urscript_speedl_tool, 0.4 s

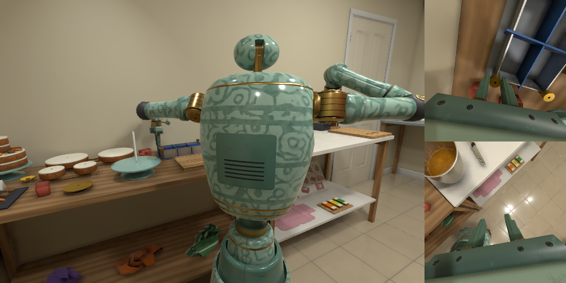R 559 112 970, 13 91 38, 99 -9 -11, 40. L -369 299 1282, -1 100 -1, 50 0 -86, 24. Base. Camera 1222, -1 22 97, 100 3 0

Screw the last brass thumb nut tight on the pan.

speedl(in_tool([0.000, 0.000, 0.000, 0.00, 0.00, 0.00]), a=5) # right
rq_move(161) # right
speedl(in_tool([-0.001, 0.002, 0.000, -0.01, -0.01, 2.17]), a=5) # left
rq_move(255) # left
set_base([0.000, 0.000, 0.000])
